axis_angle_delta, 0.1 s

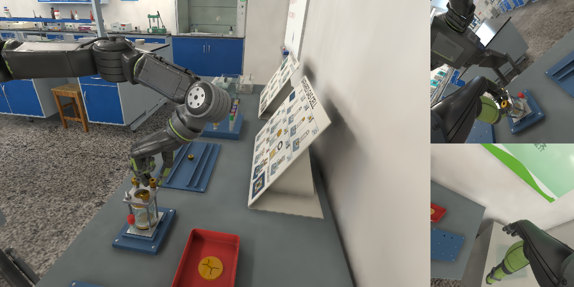R 502 -149 423, 0 0 -100, 100 0 0, 96, tips 15 -12 123, 21 106 124, 4 106 125, -13 107 122, -28 104 102. L 475 282 135, -6 -14 -99, 96 25 -10, 10, tips 15 -34 124, 24 -60 125, 6 -58 125, -10 -43 56, -22 -41 51. Base. Camera 787 -55 467, -38 79 -48, 90 44 1

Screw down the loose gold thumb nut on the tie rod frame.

right position: 0.0 0.0 0.0; rotation: 0.98 0.08 0.19 0.1
left position: 0.1 0.0 0.0; rotation: 0.16 -0.06 -0.98 5.6; gripper: 0.0; thumb: 0.0 0.1 0.0; index: 0.0 -0.1 0.0; middle: 0.0 -0.1 0.0; ring: 0.0 0.1 0.0; little: 0.0 0.0 0.0
base: 0.0 0.0 0.0
